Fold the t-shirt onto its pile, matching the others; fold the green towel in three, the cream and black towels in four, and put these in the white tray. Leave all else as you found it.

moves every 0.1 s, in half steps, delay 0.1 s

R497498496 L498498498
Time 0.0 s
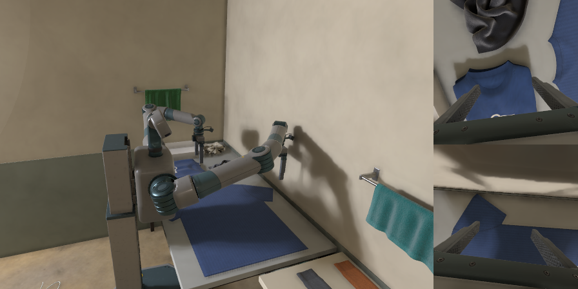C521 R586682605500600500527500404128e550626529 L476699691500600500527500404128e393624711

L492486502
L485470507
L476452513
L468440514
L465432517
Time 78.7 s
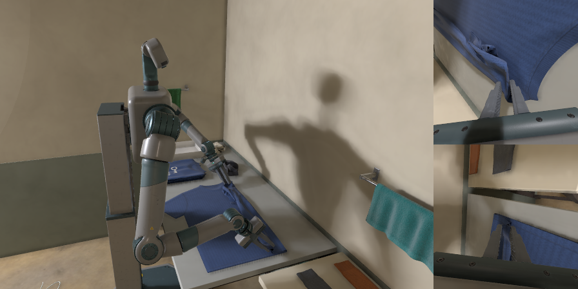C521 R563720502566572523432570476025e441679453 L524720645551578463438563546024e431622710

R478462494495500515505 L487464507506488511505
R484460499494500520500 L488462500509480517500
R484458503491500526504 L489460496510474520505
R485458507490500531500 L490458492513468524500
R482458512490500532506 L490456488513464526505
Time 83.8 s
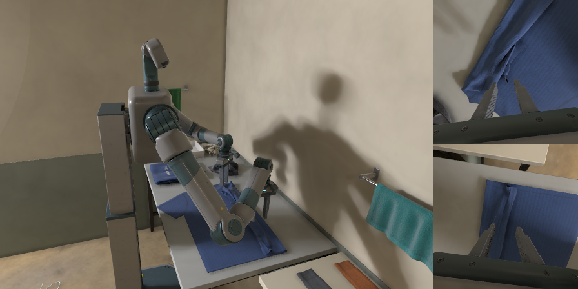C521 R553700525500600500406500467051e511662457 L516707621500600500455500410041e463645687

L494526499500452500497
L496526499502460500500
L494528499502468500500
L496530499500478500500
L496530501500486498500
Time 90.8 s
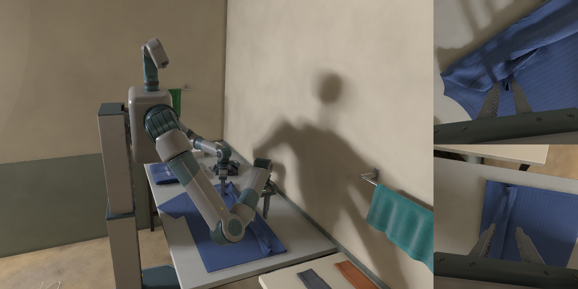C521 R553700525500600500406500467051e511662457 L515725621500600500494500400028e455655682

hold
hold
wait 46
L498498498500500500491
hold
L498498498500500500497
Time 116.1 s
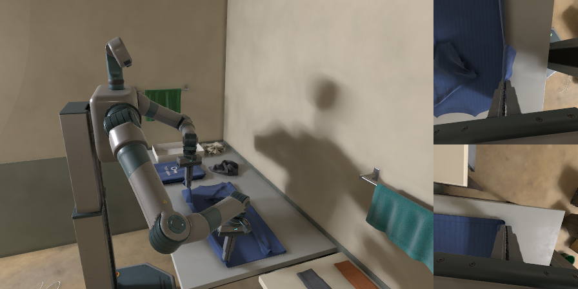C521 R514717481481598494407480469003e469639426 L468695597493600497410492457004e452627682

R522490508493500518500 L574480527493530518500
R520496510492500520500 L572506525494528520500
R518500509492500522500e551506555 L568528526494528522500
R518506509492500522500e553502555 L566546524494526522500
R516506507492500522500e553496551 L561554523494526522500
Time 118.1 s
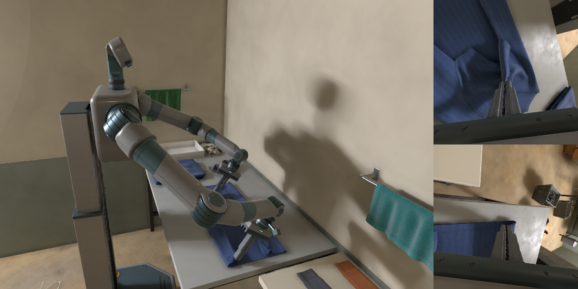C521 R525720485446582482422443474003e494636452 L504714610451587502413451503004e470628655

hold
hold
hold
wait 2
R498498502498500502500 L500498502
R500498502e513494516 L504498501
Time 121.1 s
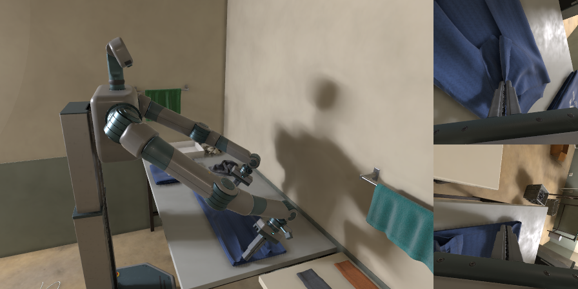C521 R534723488436574478430433477003e504635475 L519720614446584507417445511004e479628623

hold
R496496503500500500510 L494496501500500500510
R496496503500500500508 L494496501500500500506
hold
hold
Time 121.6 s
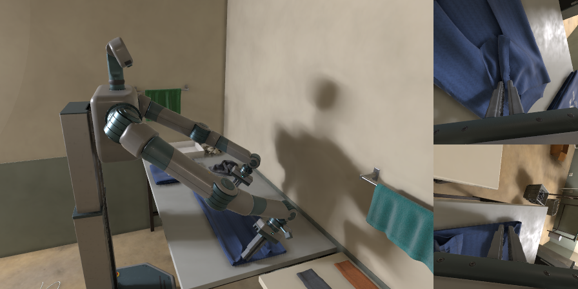C521 R533723488436574479430433477011e504635475 L520720614446584507417445511010e479628622

hold
hold
hold
hold
hold
hold
R496496501
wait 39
R496496501500500500508 L492496502500500498509
R498494500 L494494501
R500492502 L494490501500500500505
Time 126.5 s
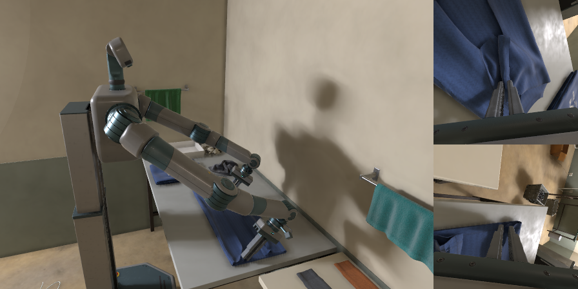C521 R533723488436574479430432477019e504635475 L520720614446584507417445511019e479628623

R503486504 L498482500
R509476504500500498504 L502472502
R513464506 L506460499500500498500
R516452507500502498503 L508450498500500498506
R512450510500508490500e511468471 L507450497497504493500
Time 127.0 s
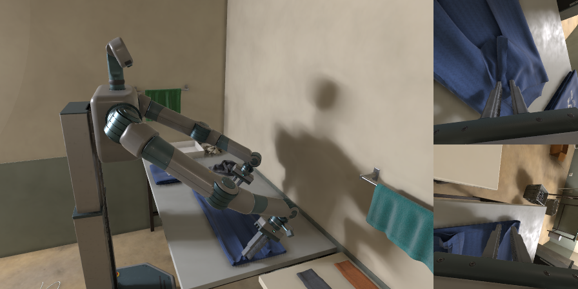C521 R535720488436574479430433477023e505634475 L521717614446584508417445511020e480626623

R508454511503514481500e500462437 L507454495495510485500
R502458510503520473504e489460409 L506458491492516479503
R498460511506524466500 L504460487491518473500e490472596
R496460511505528464503 L503460483490520471504
R492460512507530462500 L503462481490520469500
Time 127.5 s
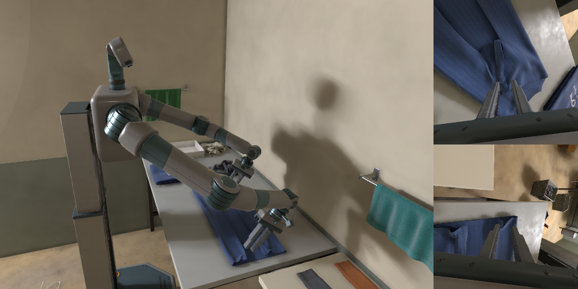C521 R538712490445582485420443483030e504627461 L523709612456589509413455519029e479621640

R490464512505530462500 L500468478490520469500
R488468510505528464500 L500474478490518471500
R483472509506524468504 L497480476491518475504
R483478507505520475500 L496486478492516479500
R483484505504518479500 L497490482493512483500
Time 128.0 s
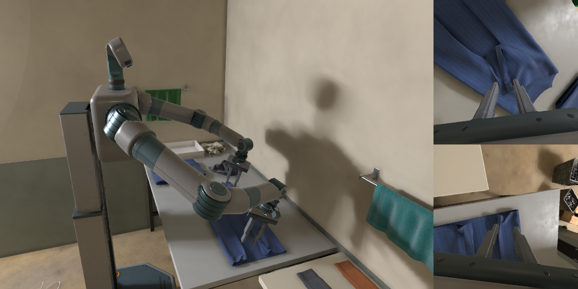C521 R536705492466594496406466498037e496622441 L524703608476597508409475533037e475617655

R483488505503514483500 L495494485493510487500
R486492503504510487500 L494496489496506489500
R488492502502508489500 L494498491497506493500
L495498495
hold
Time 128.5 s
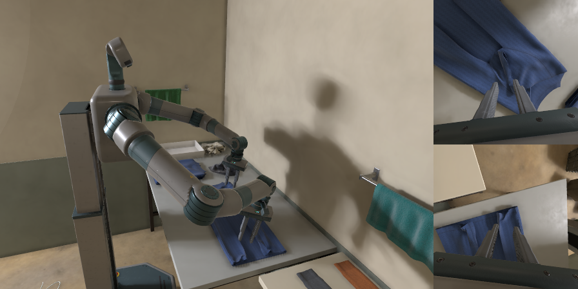C521 R533703493478598501403478507037e489620431 L524702605486599506410485540037e473616660

L498498498500500498500
hold
hold
hold
hold
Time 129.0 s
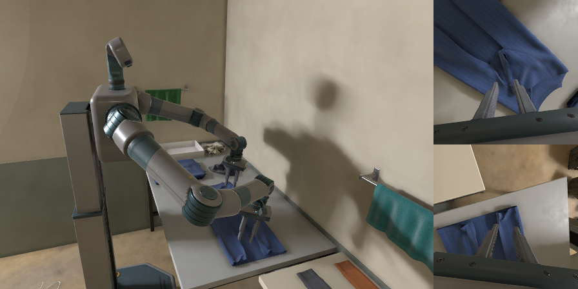C521 R533703493479598502403479508037e489620431 L524702604487599506410486541037e473616660

R497498505 B501500499
R496498511 B501499497
R496498519500498498500 B502498495
R497498527500496498500 B503497493
R496498533500494500500 B504496490
R496498544500494500500 B505494488
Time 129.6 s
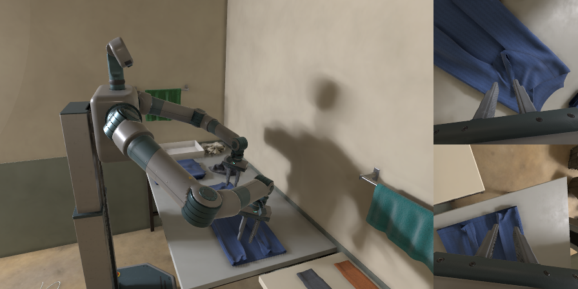C521 R533703492479598502402479508037e489620430 L525702602488599506410486542037e476616658

R493498550500492500500 B506493486
R493498558500492500500 B507493484
R492498565500490500500 B507493482
R492496573500490500500 L496498503 B508492481
R492496577500488500500 B508491480
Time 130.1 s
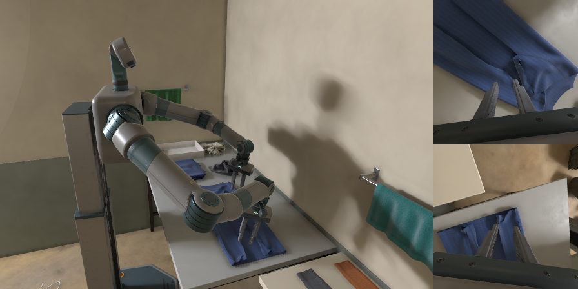C521 R533703491479598502403479509037e491623428 L532702591488599506413486547037e486616650

R493498581500488500500 B508490478
R491498583500488500500 B509490477
R490498585500488500500 B509490477
R491498589500488500500 B509490477
R491498589500488500500 B509490477
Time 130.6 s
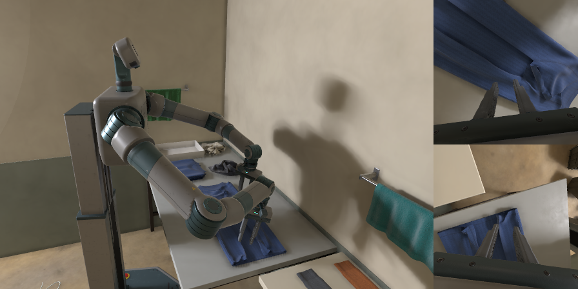C521 R533703490479598502403479509037e493626425 L541702574488599508417486554037e499616637

R491496589500488498500 B510490477
R490496587500486498500 B509490477
R492498585500486500500 B509491478
R491498581500488500500 B508491479
R491498579500490500500 B508491480
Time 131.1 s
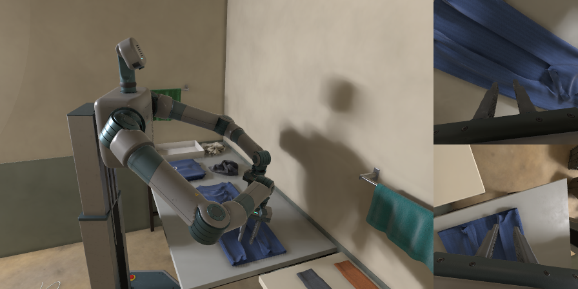C521 R533703491479598501403479508037e495630423 L549702556489599509422486561037e513616622

R492498575502490500500 B507492482
R493498569502490500500 B507493483
R494498562500490500500 B506494485
R494496556500492500500 B506494487
R495496548500494500500 B505495489
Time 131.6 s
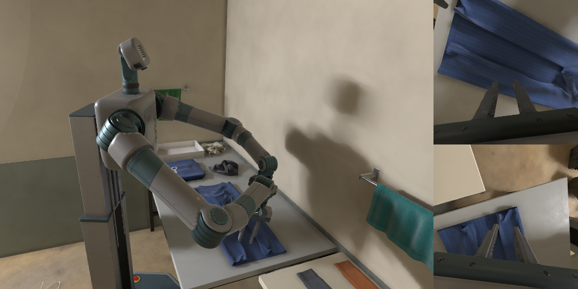C521 R533703492479598502403479508037e497632423 L553702542490599509426486566037e522616610

R495496540500494500500 B504496491
R495498529 B502497493
R496498523 B501498495
R496498513
hold
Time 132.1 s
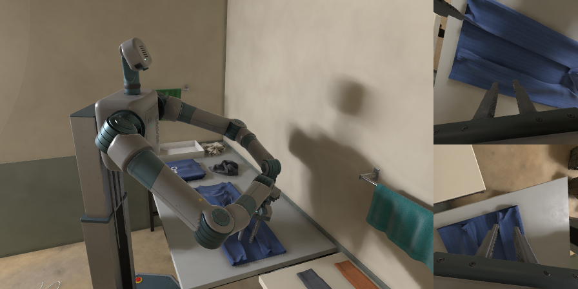C521 R533703493479598501403479507037e498633423 L555702535490599510429486569037e526616604

hold
hold
hold
hold
R496498501500502500500 L500498498
R496498501500504498500 L502498498500502500500
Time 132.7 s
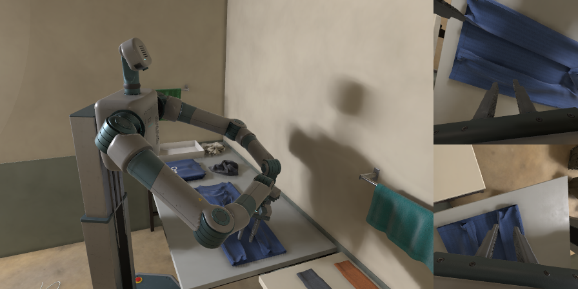C521 R533703494479598501403479507037e498633424 L555702535490599509429486569037e526616604

R496498499500506498500 L503498495
R495498497500508498500 L503498493498504498500
R495498497500510498500 L504498491
R493498497500512498503 L506498489497506496503
R491500496499516496500 L510498486497506496500
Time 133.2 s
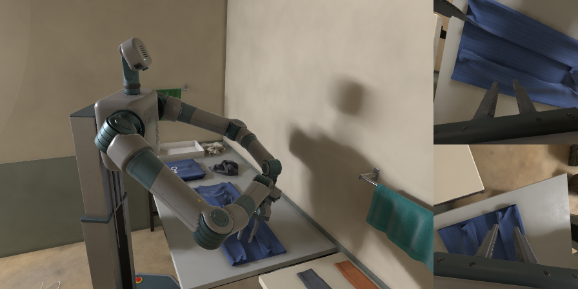C521 R533703493480598502403480512037e497633423 L556702534490599509430487570037e526616603

R491500494499520496500 L511500484497508496500
R489502494499524494500 L514500479497508496500
R489502494499526494500 L516502477495510497500
R488504492498530492500 L519502472495512497500
R488504492498534492500 L521504470495514495503
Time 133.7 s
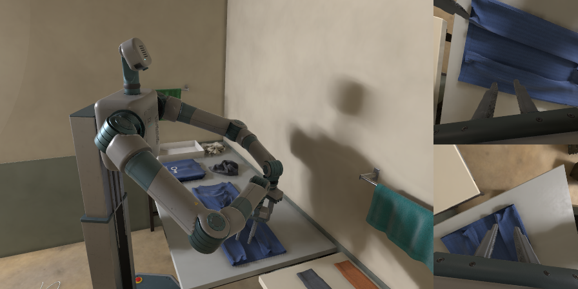C521 R531703492483599504405483525040e494635420 L559702530493599507433490574040e527616600

R486506490498538492503 L521504463493516495500
R486508490498542492500 L523506461493516493500
R488510490498544490500 L522508457493516493500
R488512490498546490500 L524510455493518493500
R486514490498548490500 L522512453493518495500
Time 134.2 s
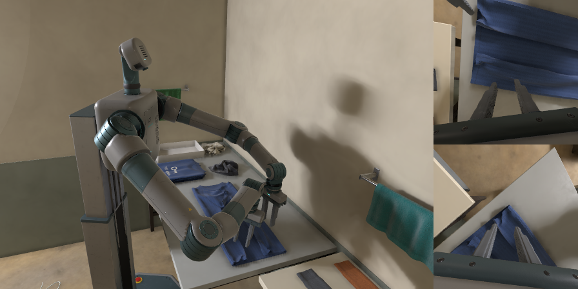C521 R529705490490599506414489549043e489637415 L564703523497600504441495581043e527617594

R488514488496550491500 L521514451495520495500
R488516490497550494500 L519516450497520496500
R488516490498550498500 L518518448502520498500
R488518490498548500500 L518520448504520501500
R488520490498546502500 L517524448506520501500
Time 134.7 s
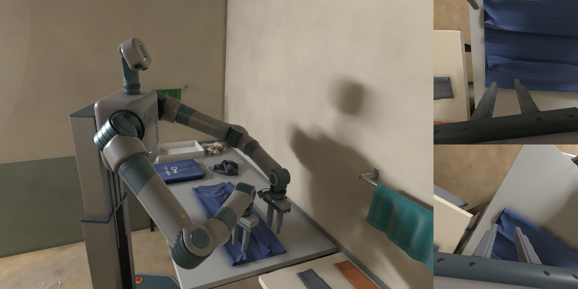C521 R527709488498600507438493578043e482642412 L569707511499600502454498589043e525619579

R489522494498542502500 L514526455506520501500
R493524495498540502500 L509530464504518501500
R493526497498534502500 L506530477504516501500
R496526501500528502500 L502532487504512501500
R496528501500518500500 L501532494502508500500
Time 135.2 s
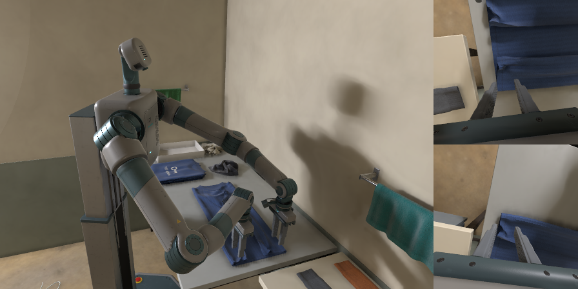C521 R525714486498600506462493592043e478647412 L571713503497600506465494594043e521621562

R498532502500510500500 L500534498
R498534502 L498534500
R498534502 L496532501
R498530502 L498528502
R498524502 L498522502
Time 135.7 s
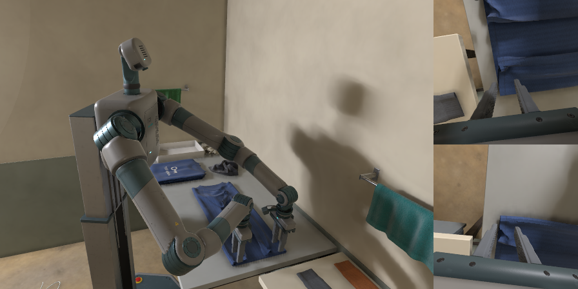C521 R525720486498600507468493594043e476649413 L572720502497600507468493594043e518624557

R498518502 L496518503
R498514500 L496514503
R498510500 L496508503
hold
hold
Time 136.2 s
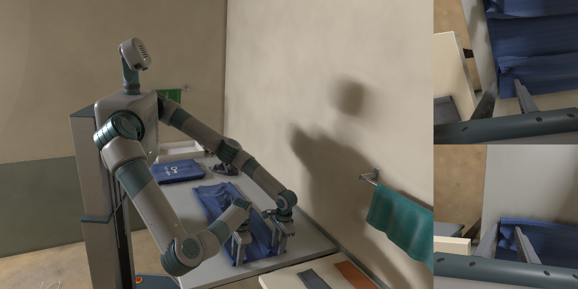C521 R525724486498600507468493594043e476650414 L572724502498600507468493594043e516626553

hold
R498498502
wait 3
L495494505
hold
L495494505
hold
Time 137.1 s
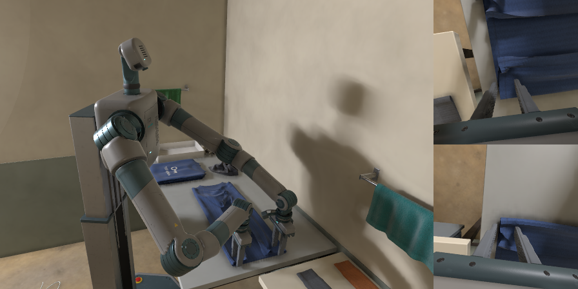C521 R525725486498600507468493594043e475650414 L572724502498600507468493594043e516626553

L494496503
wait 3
R500500500 L496498503
R498504500 L496500503
R498506502 L496504503
R498506502 L494506503
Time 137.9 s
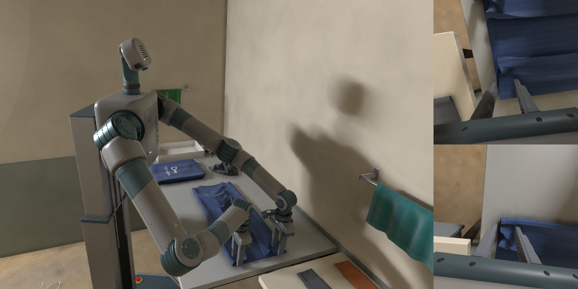C521 R525725486498600507468493594043e475650414 L572724502498600507468493594043e516626554

R498506502 L495506505
R498508502 L495506505
R498508502 L497504505
R498508502 L494506503
R498508502 L495506505
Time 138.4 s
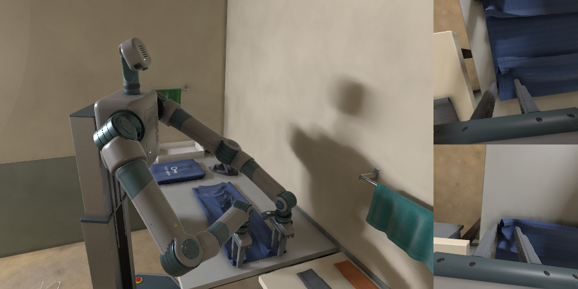C521 R525726486498600507468493594043e475651415 L572726502498600507468493594043e515626552

hold
hold
R498504500
R496504503500500500496 L495504505500500500493
R497504505 L495504507
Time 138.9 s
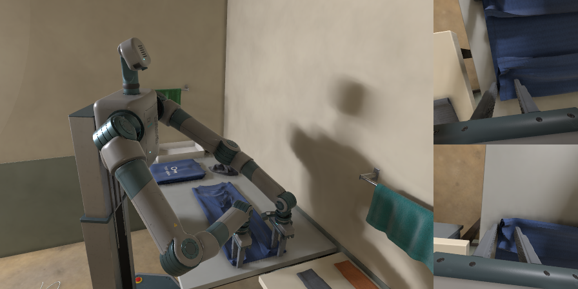C521 R525727486498600507468493594043e475651415 L572726502498600507468493594043e514627551

R495504507498500500493 L494504511500500500490
R496504509 L494504511500500500494
R496504509498500500490 L492502514498500500490
R494504511500500500490 L492502514
R494504509498500498495 L492504514498500500495
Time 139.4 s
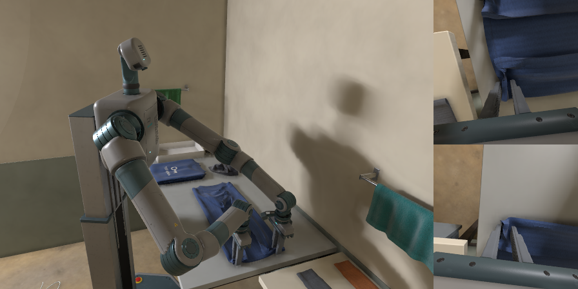C521 R525726488498600507468493594023e476651416 L571726504498600507468492594023e516627555

R494504509 L492504514
R494504509498500500493 L494504513500500500493
R494504511 L492502514
R494506511500500500496 L494504513500500500494
R494504511 L492504514
